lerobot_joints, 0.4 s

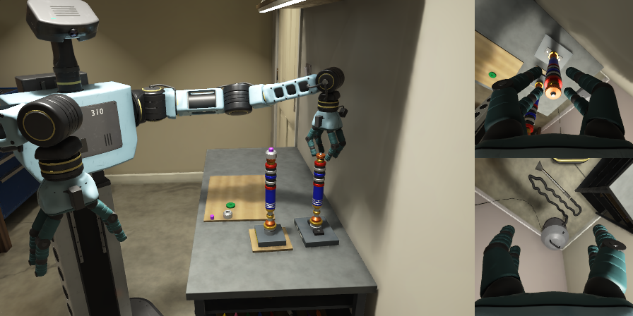R joints 108 36 -96 82 -76 97 136, 530 -172 312, 0 0 -100, 0 100 0, 112, tips 19 -66 131, 19 66 131, -19 66 131, -19 -66 131. L joints 87 57 -60 45 -111 107 -19, 521 559 284, 0 0 -100, 100 -6 0, 34, tips 19 25 131, 19 -25 131, -19 -26 131, -19 25 131. Torso joints 693. Base. Camera 1080 -300 658, -70 62 -36, 67 74 -2
{"right_j1.pos": 107.7, "right_j2.pos": 35.5, "right_j3.pos": -95.5, "right_j4.pos": 81.8, "right_j5.pos": -76.4, "right_j6.pos": 96.8, "right_j7.pos": 136.4, "right_grip.pos": 100, "right_thumb_x.pos": 18.6, "right_thumb_y.pos": -65.8, "right_thumb_z.pos": 131.2, "right_index_x.pos": 18.6, "right_index_y.pos": 65.7, "right_index_z.pos": 131.2, "right_middle_x.pos": -18.6, "right_middle_y.pos": 65.7, "right_middle_z.pos": 131.2, "right_ring_x.pos": -18.6, "right_ring_y.pos": -65.7, "right_ring_z.pos": 131.2, "left_j1.pos": 86.9, "left_j2.pos": 56.8, "left_j3.pos": -60.4, "left_j4.pos": 44.7, "left_j5.pos": -111.2, "left_j6.pos": 106.9, "left_j7.pos": -19.2, "left_grip.pos": 30, "left_thumb_x.pos": 18.6, "left_thumb_y.pos": 25.0, "left_thumb_z.pos": 131.1, "left_index_x.pos": 18.6, "left_index_y.pos": -25.0, "left_index_z.pos": 131.1, "left_middle_x.pos": -18.6, "left_middle_y.pos": -25.5, "left_middle_z.pos": 131.2, "left_ring_x.pos": -18.6, "left_ring_y.pos": 25.0, "left_ring_z.pos": 131.1, "t1.pos": 693.2, "forward.pos": 0.0, "left.pos": 0.0, "turn_left.pos": 0.0}

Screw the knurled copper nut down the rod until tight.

{"right_j1.pos": 107.7, "right_j2.pos": 35.5, "right_j3.pos": -95.5, "right_j4.pos": 81.8, "right_j5.pos": -76.5, "right_j6.pos": 96.8, "right_j7.pos": 136.4, "right_grip.pos": 100, "right_thumb_x.pos": 18.6, "right_thumb_y.pos": -65.8, "right_thumb_z.pos": 131.2, "right_index_x.pos": 18.6, "right_index_y.pos": 65.7, "right_index_z.pos": 131.2, "right_middle_x.pos": -18.6, "right_middle_y.pos": 65.7, "right_middle_z.pos": 131.2, "right_ring_x.pos": -18.6, "right_ring_y.pos": -65.7, "right_ring_z.pos": 131.2, "left_j1.pos": 81.7, "left_j2.pos": 61.7, "left_j3.pos": -55.8, "left_j4.pos": 55.0, "left_j5.pos": -109.7, "left_j6.pos": 108.9, "left_j7.pos": 42.5, "left_grip.pos": 30, "left_thumb_x.pos": 18.6, "left_thumb_y.pos": 25.4, "left_thumb_z.pos": 131.5, "left_index_x.pos": 18.6, "left_index_y.pos": -25.3, "left_index_z.pos": 131.2, "left_middle_x.pos": -18.6, "left_middle_y.pos": -25.5, "left_middle_z.pos": 131.3, "left_ring_x.pos": -18.6, "left_ring_y.pos": 25.2, "left_ring_z.pos": 131.6, "t1.pos": 693.2, "forward.pos": -0.1, "left.pos": -0.1, "turn_left.pos": 0.0}
